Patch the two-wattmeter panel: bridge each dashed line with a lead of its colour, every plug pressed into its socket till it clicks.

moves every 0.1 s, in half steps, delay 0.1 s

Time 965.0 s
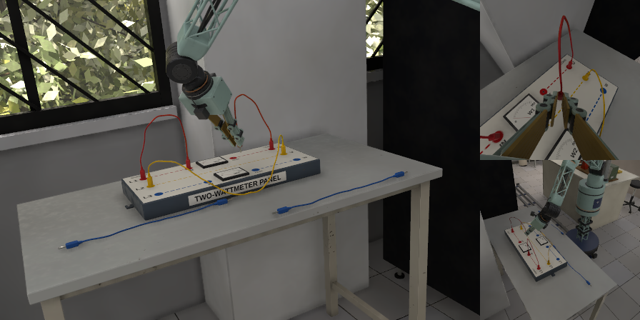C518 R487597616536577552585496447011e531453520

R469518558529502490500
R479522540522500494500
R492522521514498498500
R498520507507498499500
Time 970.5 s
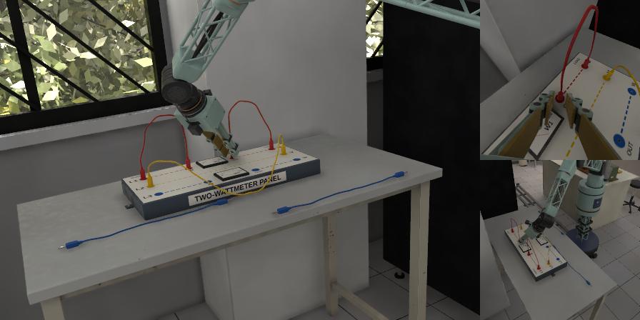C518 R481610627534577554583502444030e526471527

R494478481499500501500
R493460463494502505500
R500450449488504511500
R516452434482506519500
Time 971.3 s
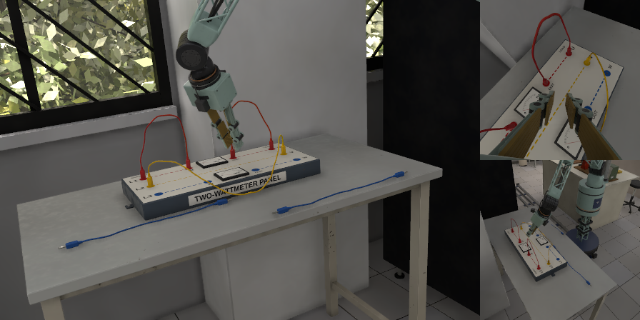C518 R486597608520590540579509439030e537445521

R552496450469510528500
R552500453469510528500
R552500453469508528500
R550502457470508527500
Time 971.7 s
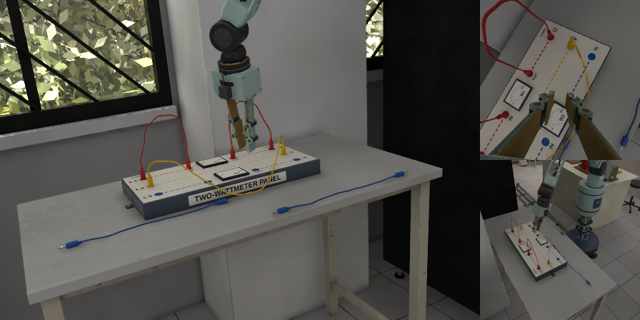C518 R497596597503598522573513433030e552429523

R549504462472508525500
R546506461473508524500
R546506464473506524500
R544508466475506523500
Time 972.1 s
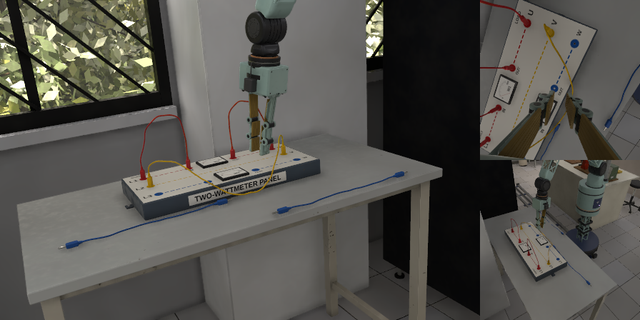C518 R507597588485599506566514427030e566422528

R544508466475506523500
R544510463475506523500
R547512463475506526500
R552514459473508527500
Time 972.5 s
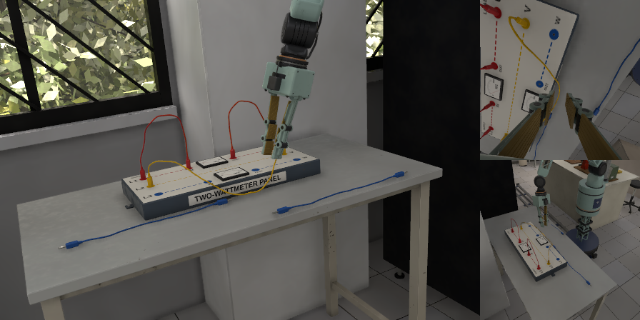C518 R516599580470595492561513422030e577419534

R555516456472508528500
R555518453473508530500
R554520452473508530500
R552520450473506530500
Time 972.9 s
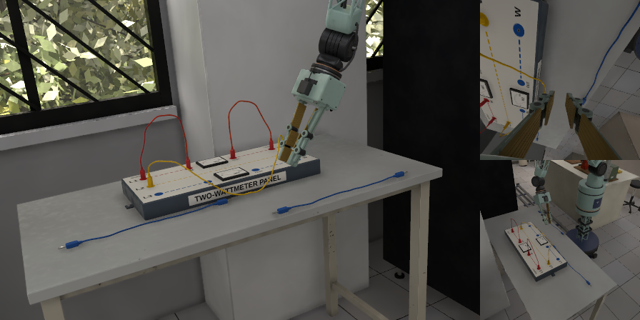C518 R528602570450584479553510416030e590422545

R552524450472506528500
R551528449472506528500
R544532450474506528500
R535536452477506526500
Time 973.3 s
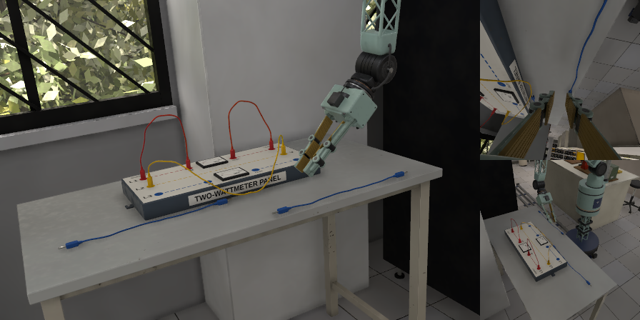C518 R538607559434568468547505412030e602433560

R519534461482504519500
R506530473488502511500
R498520486
hold
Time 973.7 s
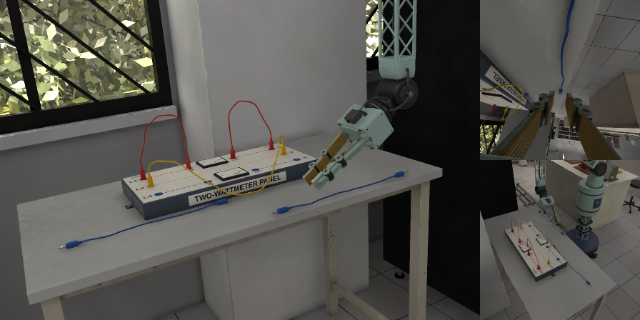C518 R542614552425556464544501410030e608448572

R501502499
R500502500
hold
hold
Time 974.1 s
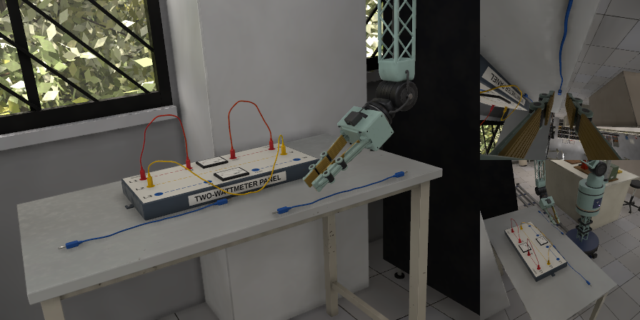C518 R542614552425556464544501410030e608450573

R492500497499500501500
R481500490499498501500
R463504482499498501500
R450506475497498503500
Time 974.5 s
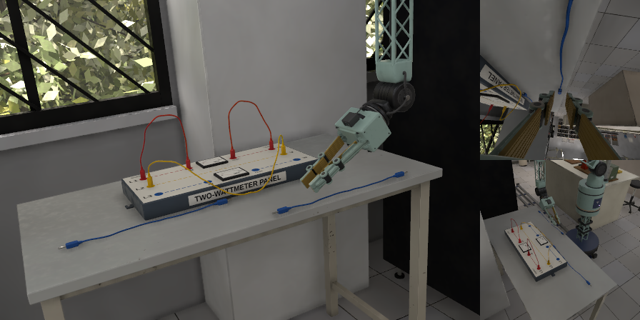C518 R539614551425555463545500411030e606450573

R438516470498498504500
R434526468
R444532470
R459534478
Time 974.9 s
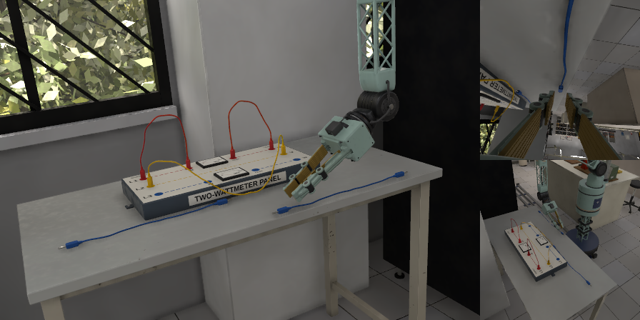C518 R527618545425553461546500411030e594455571

R475528487
R485522492
R495510497
R500502500500500500500
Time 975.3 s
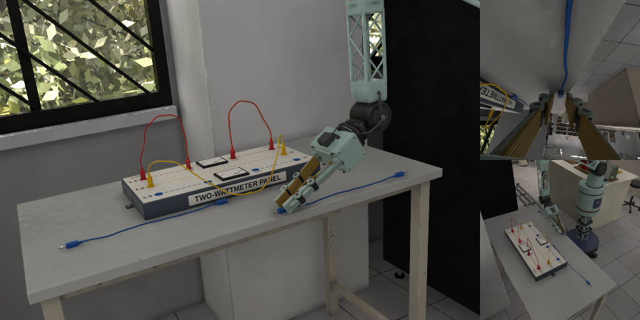C518 R520624542425553461546500411030e586461571

R501500501
R500500500500500500470
hold
R500500500
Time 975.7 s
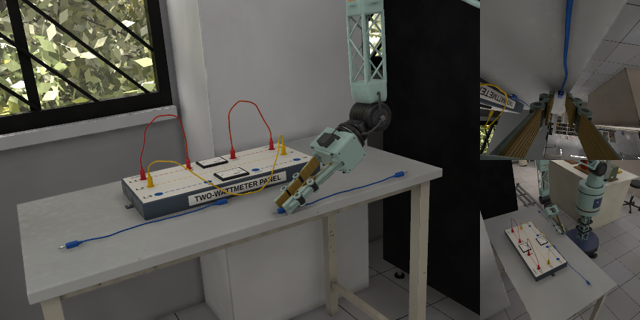C518 R520624542425553461546500411023e586461571

hold
hold
hold
hold
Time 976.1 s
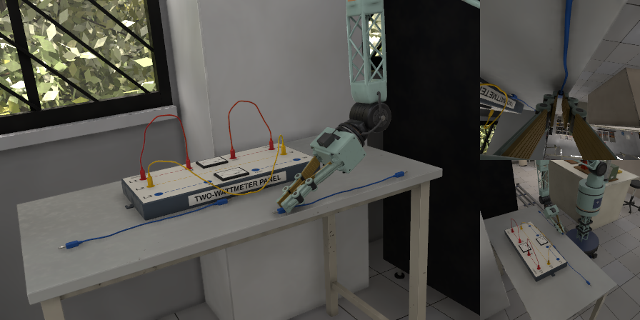C518 R520624542425553461546500411011e586461571

hold
R500486503
R497470505503498497500
R493454517509496489500
R486448526515492481500
R483452534521490473500
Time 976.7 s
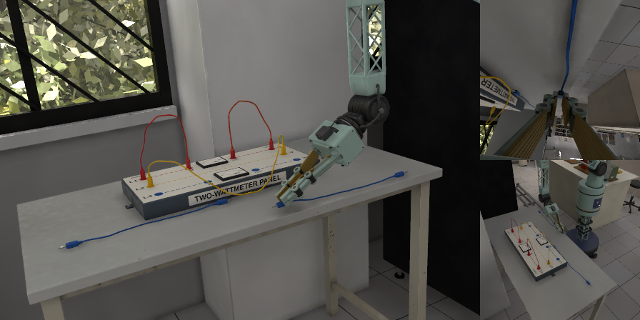C518 R520619543426556462547501412011e586454567

R481460539524488470500
R479468543526490469500
R479474543526490469500
R478478541527492467500
